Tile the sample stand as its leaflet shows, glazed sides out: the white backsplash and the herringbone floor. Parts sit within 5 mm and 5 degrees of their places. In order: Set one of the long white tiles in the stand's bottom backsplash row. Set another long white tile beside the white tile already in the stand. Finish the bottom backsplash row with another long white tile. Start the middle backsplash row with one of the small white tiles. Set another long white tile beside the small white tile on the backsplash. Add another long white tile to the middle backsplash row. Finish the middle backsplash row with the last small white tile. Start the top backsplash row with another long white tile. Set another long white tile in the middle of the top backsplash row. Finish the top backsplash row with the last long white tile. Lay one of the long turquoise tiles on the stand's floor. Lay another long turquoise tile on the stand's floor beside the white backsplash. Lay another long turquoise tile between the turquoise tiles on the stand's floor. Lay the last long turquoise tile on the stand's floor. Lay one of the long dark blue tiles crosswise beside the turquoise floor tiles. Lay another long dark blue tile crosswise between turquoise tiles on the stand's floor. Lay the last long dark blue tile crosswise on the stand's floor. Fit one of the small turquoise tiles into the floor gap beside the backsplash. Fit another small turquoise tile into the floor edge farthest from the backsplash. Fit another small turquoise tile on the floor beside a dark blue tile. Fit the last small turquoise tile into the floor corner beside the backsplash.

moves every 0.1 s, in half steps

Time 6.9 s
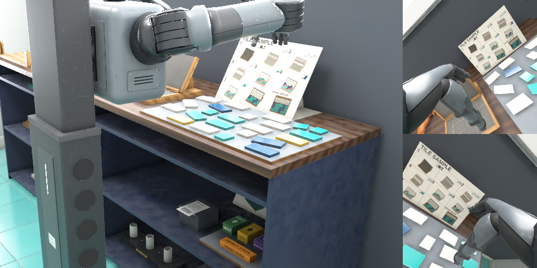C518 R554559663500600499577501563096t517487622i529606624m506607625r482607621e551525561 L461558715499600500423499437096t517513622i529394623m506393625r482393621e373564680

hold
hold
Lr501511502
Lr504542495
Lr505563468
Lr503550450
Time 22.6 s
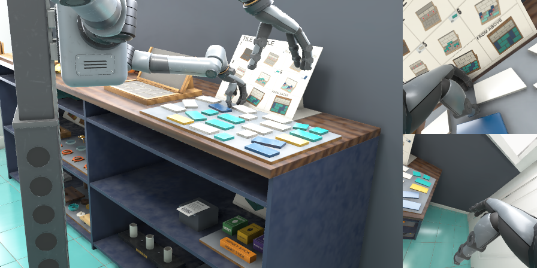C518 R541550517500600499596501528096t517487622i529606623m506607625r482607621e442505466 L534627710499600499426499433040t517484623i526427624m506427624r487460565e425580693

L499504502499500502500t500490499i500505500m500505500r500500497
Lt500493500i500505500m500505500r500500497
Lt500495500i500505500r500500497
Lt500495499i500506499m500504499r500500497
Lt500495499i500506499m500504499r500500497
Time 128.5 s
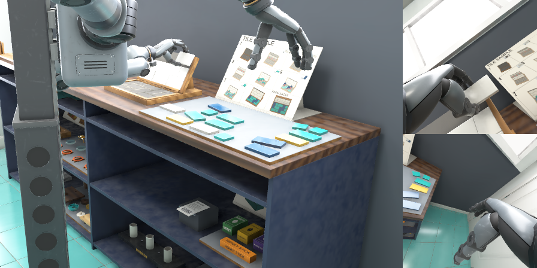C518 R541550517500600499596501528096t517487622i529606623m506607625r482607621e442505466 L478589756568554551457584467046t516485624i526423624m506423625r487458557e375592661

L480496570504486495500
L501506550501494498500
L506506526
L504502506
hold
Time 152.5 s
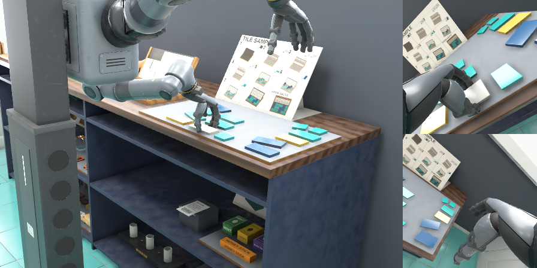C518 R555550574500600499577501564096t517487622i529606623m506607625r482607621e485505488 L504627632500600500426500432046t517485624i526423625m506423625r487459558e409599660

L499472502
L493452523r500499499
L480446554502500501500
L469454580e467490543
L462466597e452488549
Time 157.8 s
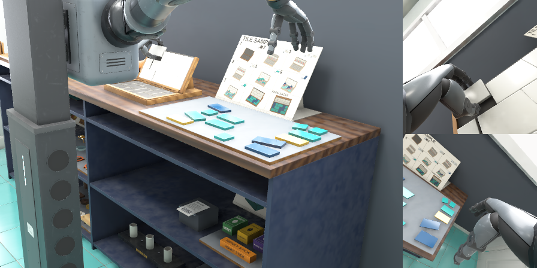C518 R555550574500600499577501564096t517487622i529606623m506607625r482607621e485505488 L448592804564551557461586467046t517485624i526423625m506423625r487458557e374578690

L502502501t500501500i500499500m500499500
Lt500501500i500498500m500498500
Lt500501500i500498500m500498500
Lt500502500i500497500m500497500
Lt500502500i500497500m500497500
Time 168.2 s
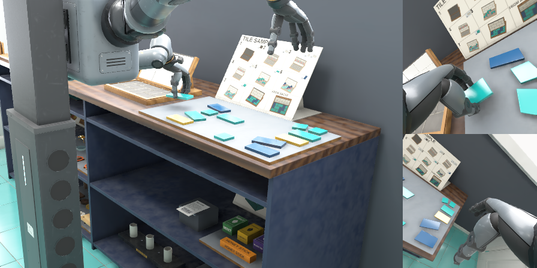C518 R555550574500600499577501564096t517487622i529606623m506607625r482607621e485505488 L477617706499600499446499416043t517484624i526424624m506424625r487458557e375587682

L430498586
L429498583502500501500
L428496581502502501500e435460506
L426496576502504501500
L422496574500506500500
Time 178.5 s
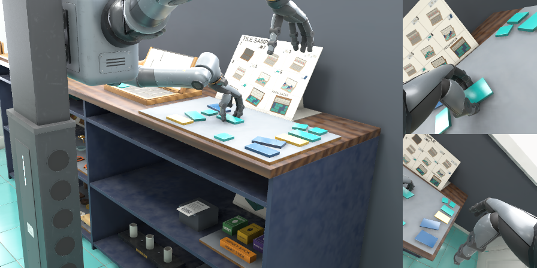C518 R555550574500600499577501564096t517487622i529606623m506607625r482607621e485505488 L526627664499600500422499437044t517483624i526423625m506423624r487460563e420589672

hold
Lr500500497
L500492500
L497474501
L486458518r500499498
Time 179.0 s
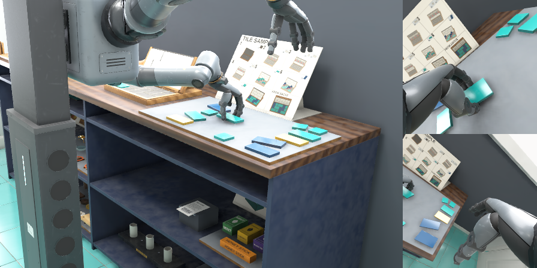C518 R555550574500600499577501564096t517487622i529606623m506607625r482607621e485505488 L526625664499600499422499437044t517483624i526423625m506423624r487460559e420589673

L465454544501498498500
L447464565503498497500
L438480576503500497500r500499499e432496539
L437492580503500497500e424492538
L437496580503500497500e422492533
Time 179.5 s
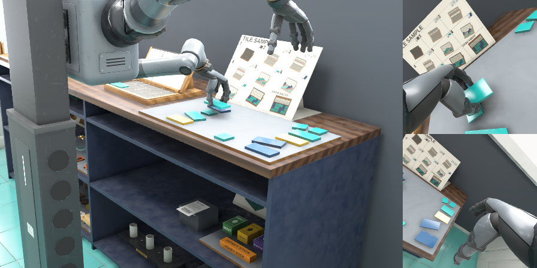C518 R555550574500600499577501564096t517487622i529606623m506607625r482607621e485505488 L513617681502600502423502437044t517483624i526423625m506423624r487458557e405587681

L435496579503498497500e422490527
L436496577503498497500e422488522
L435496579504498495500e423484520
L437496580504500495500
L436496582504500495500
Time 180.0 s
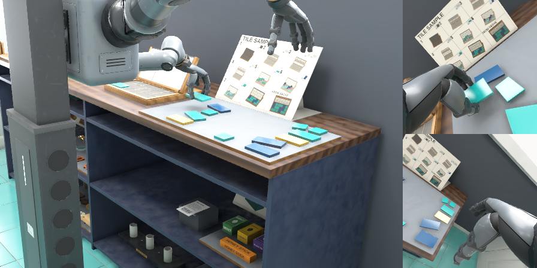C518 R555550574500600499577501564096t517487622i529606623m506607625r482607621e485505488 L495616703506600505423508436044t517483624i526423625m506423624r487458557e384584688

L437496580503498497500
L436496577503498497500
L436496577504498495500
L434498581504498495500e438462505
L436498582504500495500
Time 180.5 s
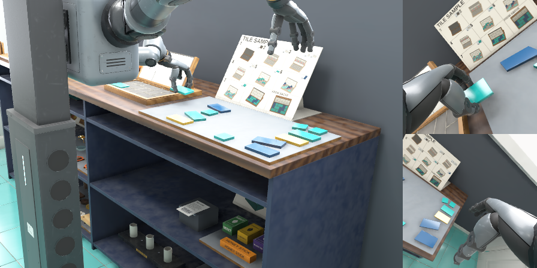C518 R555550574500600499577501564096t517487622i529606623m506607625r482607621e485505488 L478616725510599508425513436044t517483624i526423625m506423624r487458557e366576689

L437496580504500495500
L436496577503498497500
L435496579503498497500
L434496581506498496500
L438496578504498495500
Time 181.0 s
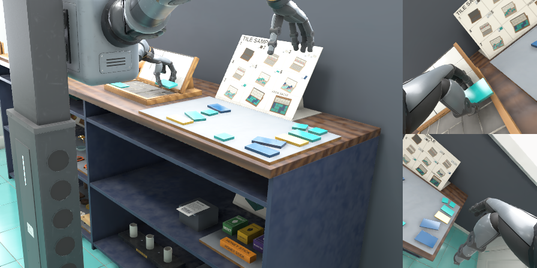C518 R555550574500600499577501564096t517487622i529606623m506607625r482607621e485505488 L460615747514598512426518436044t517483624i526423625m506423624r487458557e354566689

L437496580504498495500
L438500578e481456510
L438506576503500499500
L455514557503500499500
L473526534
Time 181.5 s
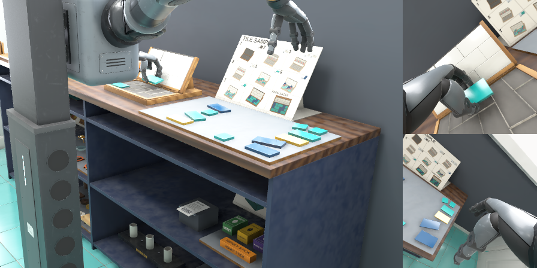C518 R555550574500600499577501564096t517487622i529606623m506607625r482607621e485505488 L445615766516598514426521436044t517483624i526423625m506423624r487458557e350556691

L488526514
L496514505
hold
L501500498
hold
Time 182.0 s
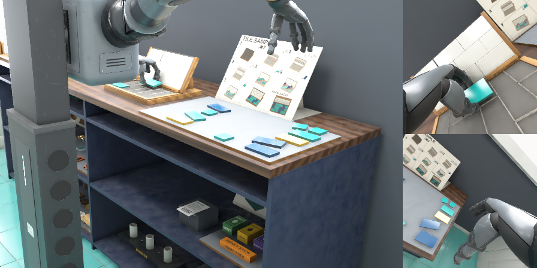C518 R555550574500600499577501564096t517487622i529606623m506607625r482607621e485505488 L443620769516598515426522436044t517483624i526423625m506423624r487458557e350557691

hold
hold
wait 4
L500502500497500501500
L502506501t501492499i500505499m500504499
L502504501497500501500t500497500i500502500m500501500
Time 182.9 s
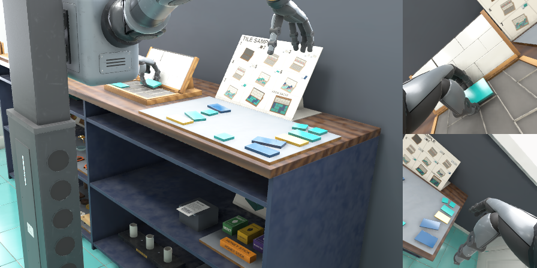C518 R555550574500600499577501564096t517487622i529606623m506607625r482607621e485505488 L443621769516598513426520436044t517483624i526423625m506423624r487458557e351557692

Lt500501500i500499500m500499500
Lt500501500i500498500m500498500
Lt500502500i500498500m500498500
Lt500503500i500497500m500497500
Lm500498500r500501505
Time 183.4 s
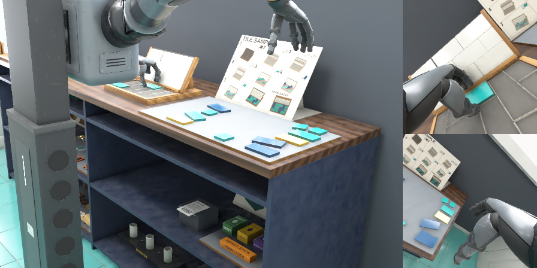C518 R555550574500600499577501564096t517487622i529606623m506607625r482607621e485505488 L443621769515598512426520435048t516485624i526421625m506421624r487458557e351557692

Lm500499500r500502506
Lr500502507
Lr500501505
hold
Lr500500502
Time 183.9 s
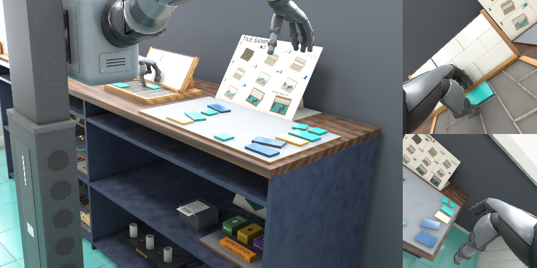C518 R555550574500600499577501564096t517487622i529606623m506607625r482607621e485505488 L443621769515598513426520435052t516488624i527419625m506419624r487460566e351557692

hold
L500496500
L500480496
L504464484t500501500i500499500m500499500
L519466454
L536476422
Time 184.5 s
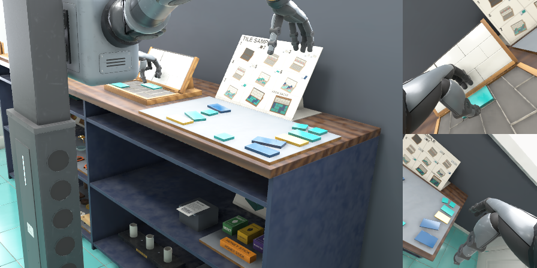C518 R555550574500600499577501564096t517487622i529606623m506607625r482607621e485505488 L444616767515598513426520435053t516488624i527419625m506419624r487460566e349555691

L547490407
L551500402
L550504404
L550504404
L550504404500500500500
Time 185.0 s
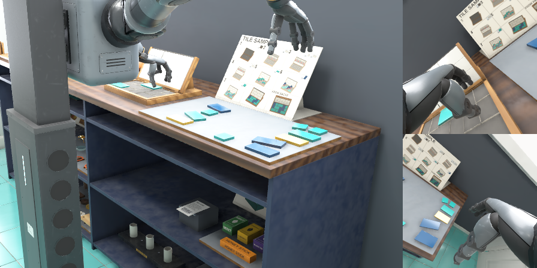C518 R555550574500600499577501564096t517487622i529606623m506607625r482607621e485505488 L458614739515598513427520435054t516488624i527418625m506418624r487460566e349567685

L551504402
L552504400
L551504402e534540490
L550504404498504504500e539534494
L550504404496508505500e545534497
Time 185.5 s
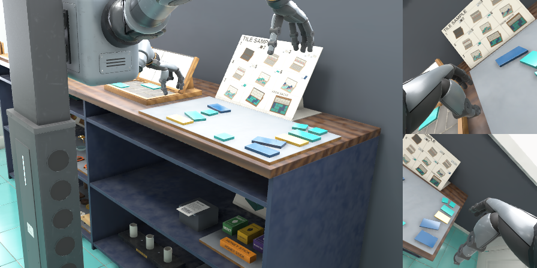C518 R555550574500600499577501564096t517487622i529606623m506607625r482607621e485505488 L472615712514598513426519436054t516488624i527418625m506418624r487460566e357579681

L552504405494516508500e550526505
L552504405491524511500e555518514
L552504405490526513500e561514514
L552504405490526513500
L551506406490526513500
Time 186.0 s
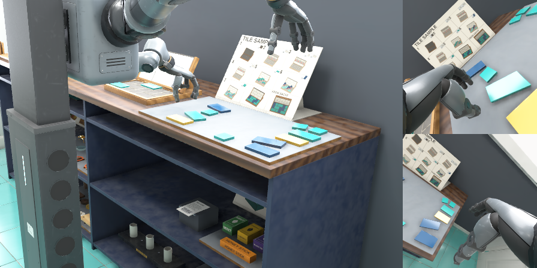C518 R555550574500600499577501564096t517487622i529606623m506607625r482607621e485505488 L486616685506600504413507451054t516488624i527418625m506418624r487460566e374585683

L546510413491524511500
L535518436494516508500
L520524463
L507518483
L502508496
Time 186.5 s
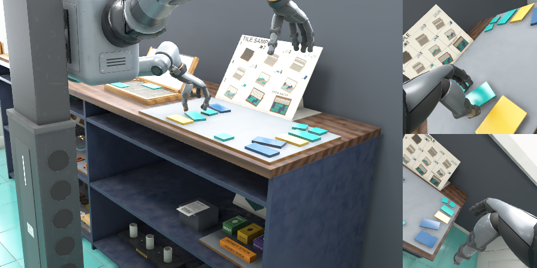C518 R555550574500600499577501564096t517487622i529606623m506607625r482607621e485505488 L494621670499600500408499462054t516488624i527418625m506418624r487460566e385589682

hold
hold
L500500500500502500500
hold
L500500500500500500500
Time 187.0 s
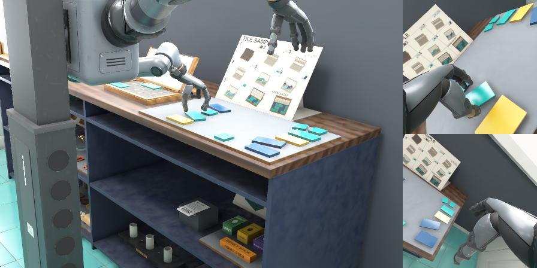C518 R555550574500600499577501564096t517487622i529606623m506607625r482607621e485505488 L494621670500600500407499462054t516488624i527418625m506418624r487460566e385589682

hold
hold
L501512503
L503524503499500502500
L501528503
L500526500
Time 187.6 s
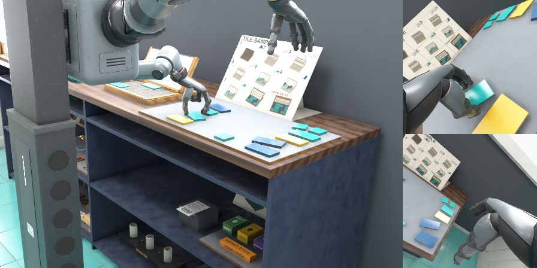C518 R555550574500600499577501564096t517487622i529606623m506607625r482607621e485505488 L494625671499600499408498462054t516488624i527418625m506418624r487460566e385589681

L498516499
hold
hold
Lt500497500i500503500m500503500
Lt500492500i499508500m500508500
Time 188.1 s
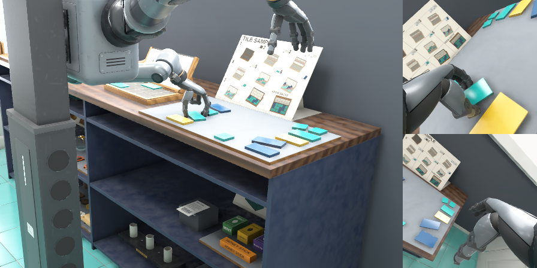C518 R555550574500600499577501564096t517487622i529606623m506607625r482607621e485505488 L494627671499600499407499462051t516487624i527419625m506420624r487460566e384590680

Lt500488500i499512500m500512500
Lt500493500i499512500m500510500
Lt501498499i500499499m500500499
Lt501492499i500498499m500501499r500499498
Lt501487498i500500499m500502499r500500497
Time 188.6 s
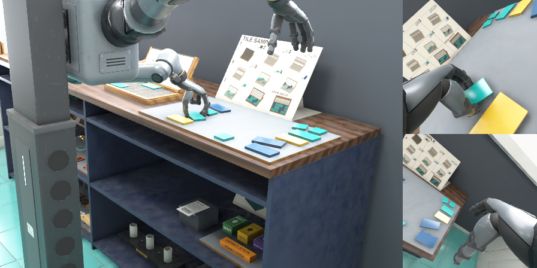C518 R555550574500600499577501564096t517487622i529606623m506607625r482607621e485505488 L494627671499600499407499462045t517484624i526423625m506423624r487460565e384590680

L500502500t501489499m500503499r500500497
Lt501489499i500505500m500506499r500500497
Lm500507499r500500497
Lr500500497
hold
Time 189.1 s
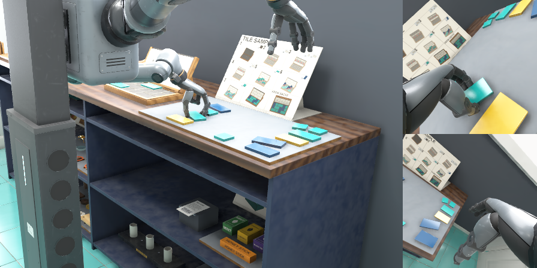C518 R555550574500600499577501564096t517487622i529606623m506607625r482607621e485505488 L494627671499600499407499462044t517484624i526423625m506424625r487460560e384590680

L499492502t500489498r500499497
L499472502
L499454523500496500500
L496448557500492500500i500505499r500499498e499476528
L494456584500484500500e497474529
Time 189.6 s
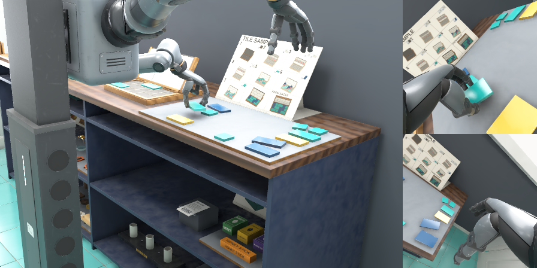C518 R555550574500600499577501564096t517487622i529606623m506607625r482607621e485505488 L494618679499600499409499458044t516484623i526423625m506424625r487458557e385587684

L494470599500476500500e495480522
L492482605500472500500
L487486605502472501500
L479488604502474501500
L471488603500478500500
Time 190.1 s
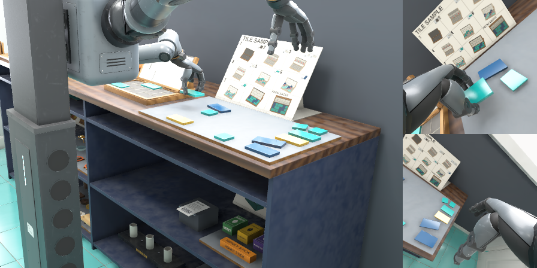C518 R555550574500600499577501564096t517487622i529606623m506607625r482607621e485505488 L490613707499600499423498437044t516484623i526423625m506424625r487458556e383582688

L461490601500480500500
L452492595502484501500
L442496589502486501500e459476509
L434498583503488499500e449474507
L427500578503492499500
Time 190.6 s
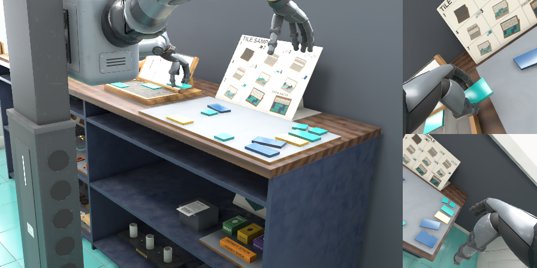C518 R555550574500600499577501564096t517487622i529606623m506607625r482607621e485505488 L475612732499600500432499427044t516484623i526423625m506424625r487458556e373577691

L421500571500494500500
L418500568
L417502565
L414502567502502501500
L416502567502506501500
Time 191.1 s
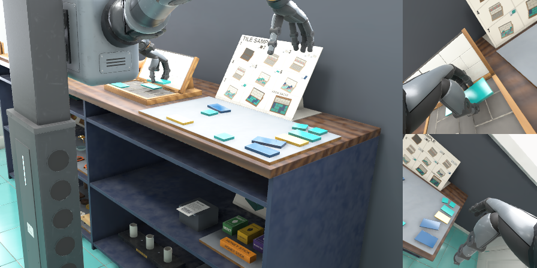C518 R555550574500600499577501564096t517487622i529606623m506607625r482607621e485505488 L452613751499600500432499426044t516484623i526423625m506424625r487458556e358570689

L416502567500508500500
L414502567500512500500
L417504565500512500500
L420510564500510500500
L436520551500506500500
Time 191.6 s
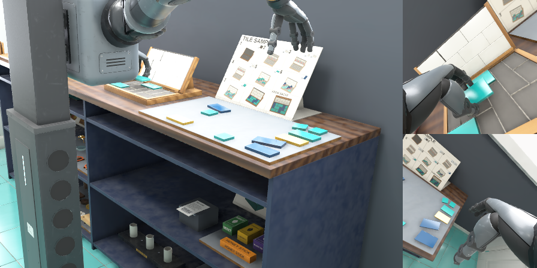C518 R555550574500600499577501564096t517487622i529606623m506607625r482607621e485505488 L432614767499600499426499433044t516484623i526423625m506424625r487458556e350562689

L459530531
L481526516502502501500
L495514507
L500504500
hold
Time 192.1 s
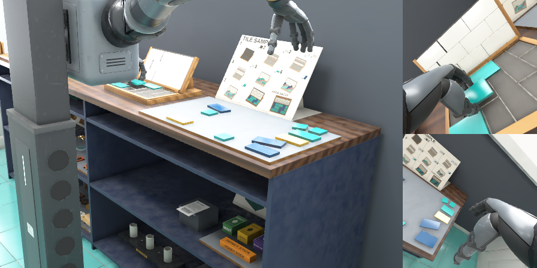C518 R555550574500600499577501564096t517487622i529606623m506607625r482607621e485505488 L426620772499600500425499434044t516484623i526423625m506424625r487458556e350562689

hold
L501500498
hold
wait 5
L500504500
L500508500499502502500t501491499i500503499m500505498r500499500
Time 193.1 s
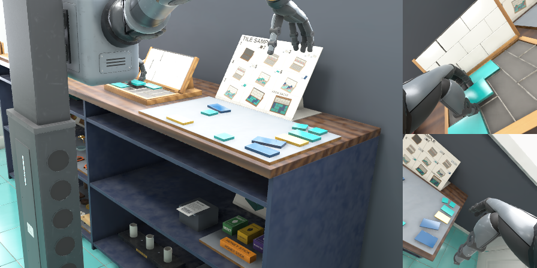C518 R555550574500600499577501564096t517487622i529606623m506607625r482607621e485505488 L426621772499600500424499435044t516484623i526423625m506424625r487458556e350563689

L500506500t500497500i500501500m500502500r500499500
Lt500501500i500499500m500499500r500501500
Lt500501500i500499500m500499500r500501500
Lt500502500i500498500m500498500
Lt500502500i500497500m500498500
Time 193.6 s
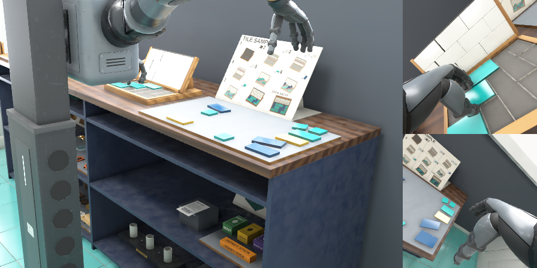C518 R555550574500600499577501564096t517487622i529606623m506607625r482607621e485505488 L426621772498600499424498435048t516486624i526421625m506422625r487458556e351563689

Lm500497500r500501504
Lt501501500r500501505
Lr500501505
Lr500501506
Lr500500505
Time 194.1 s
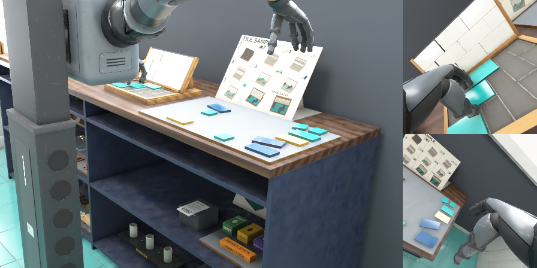C518 R555550574500600499577501564096t517487622i529606623m506607625r482607621e485505488 L426621772498600499424498435051t517487624i527419625m506419625r487460563e351563689

hold
Lr500500502
L501496498
L503480497
L509464493t500501500
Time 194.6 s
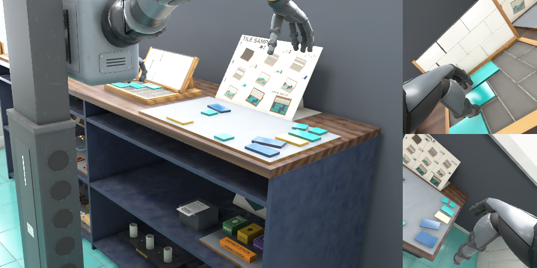C518 R555550574500600499577501564096t517487622i529606623m506607625r482607621e485505488 L426618771498600499424498435051t517487624i527419625m506419625r487460567e351562689

L536464471
L562472450
L577482439
L583490435
L584494433498502499500
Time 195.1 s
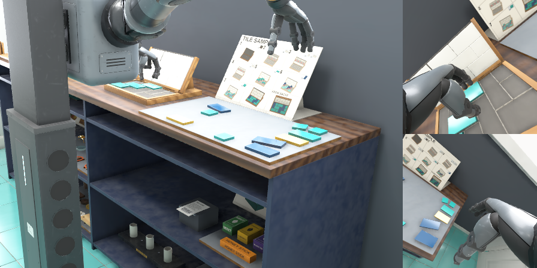C518 R555550574500600499577501564096t517487622i529606623m506607625r482607621e485505488 L445612757498600499424498435052t517488624i527419625m506419625r487460567e353563690

L584496433498504499500
L583494435500510500500
L586494433500516500500
L587498436
L587500441
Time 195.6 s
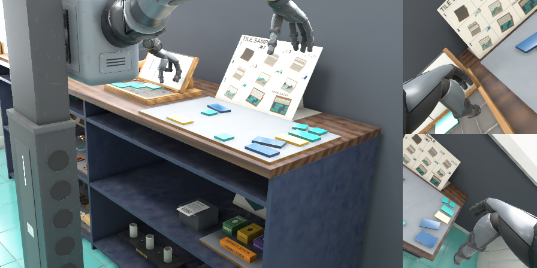C518 R555550574500600499577501564096t517487622i529606623m506607625r482607621e485505488 L468611739498600499419498441052t517488624i527419625m506419625r487460567e364570692

L589502446499494497500
L594504450499486497500
L594506456500476500500
L591508462500470500500
L586510470500466500500
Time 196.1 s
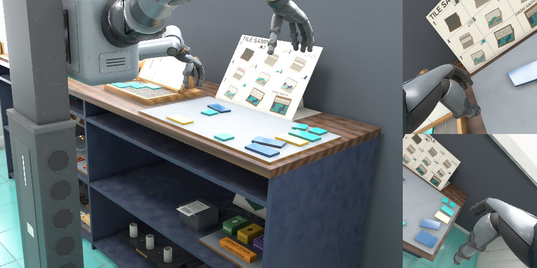C518 R555550574500600499577501564096t517487622i529606623m506607625r482607621e485505488 L493613727499600498432498427052t517488624i527419625m506419625r487460567e387579692

L574510478500464500500
L568510482501464498500
L565510483503468499500
L556510484502478501500e568494487
L545508486500490500500
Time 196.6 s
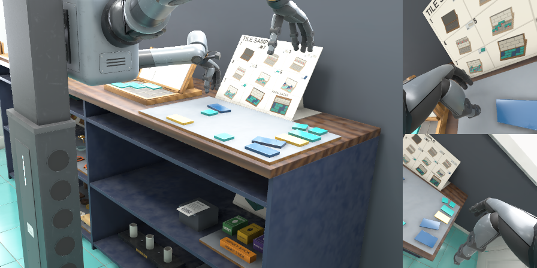C518 R555550574500600499577501564096t517487622i529606623m506607625r482607621e485505488 L511616722499600499455499411052t517488624i527419625m506419625r487460567e410580688

L525504493500496500500
L507500499
hold
hold
B500500499
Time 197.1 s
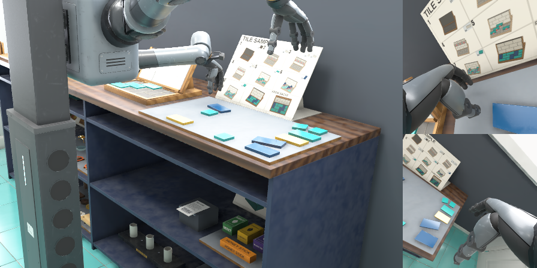C518 R555550574500600499577501564096t517487622i529606623m506607625r482607621e485505488 L513616722499600499456499410052t517488624i527419625m506419625r487460567e413580687

B500500492
B500500479
L501500498 B500500463
R500500496 L502498496 B500500449
R500500494 L502498494 B500500439
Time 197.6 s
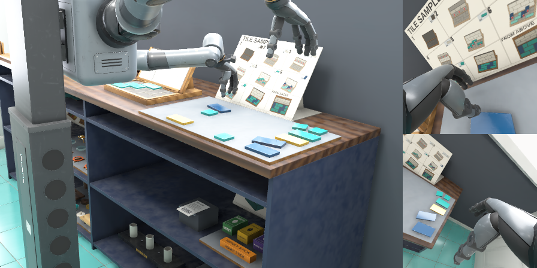C518 R554550557500600499584501554096t517487622i529606623m506607625r482607621e475505481 L529616709499600499445498416052t517488624i527419625m506419625r487460567e424580686

B500500432
R499500497 L501500498 B500500428
B500500427
B500500429
B500500434
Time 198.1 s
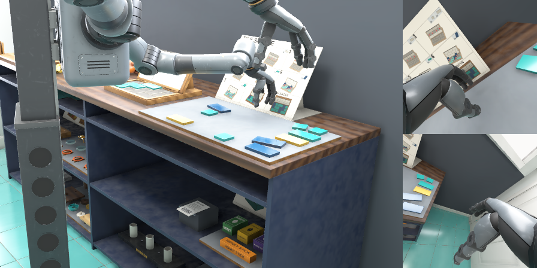C518 R542550519500600499595501530096t517487622i529606623m506607625r482607621e447505468 L559616672498600500425499434052t517488624i527419625m506419625r487460567e451580679

B500500443
R499498502 B500500455
L498500504 B500500468
R500498504 B500500482
R502500505 L498500504
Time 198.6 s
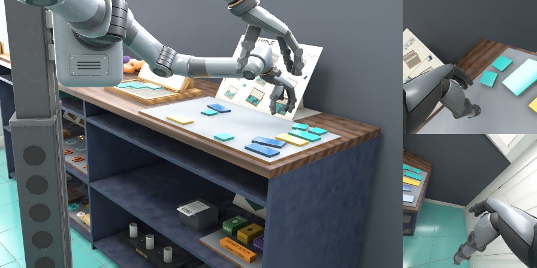C518 R533550503500600500598500517096t517487622i529606623m506607625r482607621e428505463 L570616652498600500417499444052t517488624i527419625m506419625r487460567e466580672

L498500506
L500500504
hold
hold
hold
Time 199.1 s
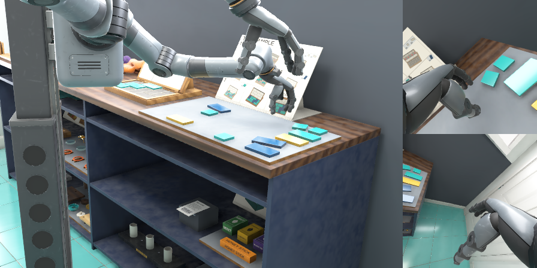C518 R533550504500600499598501518096t517487622i529606623m506607625r482607621e429505463 L570616653498600500417499444052t517488624i527419625m506419625r487460567e466580672

L508500486
L517502470500498500500
L526502448500494500500
L534500432500492500500
L541500422501490498500
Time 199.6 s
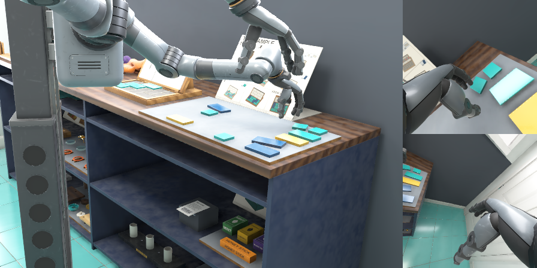C518 R533550504500600499598501518096t517487622i529606623m506607625r482607621e429505463 L575616643498600500419498441052t517488624i527419625m506419625r487460567e473578663

L543502420501490498500
L541506422500490500500
L535510430500492500500
L525518450501494498500
L513522473
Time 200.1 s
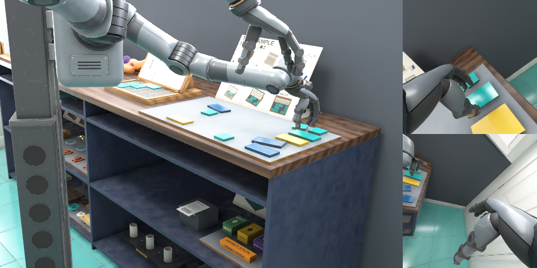C518 R533550503500600499598501518096t517487622i529606623m506607625r482607621e429505463 L585620623499600500425499434052t517488624i527419625m506419625r487460567e483572644

L506516490
hold
L499502502
hold
hold
hold
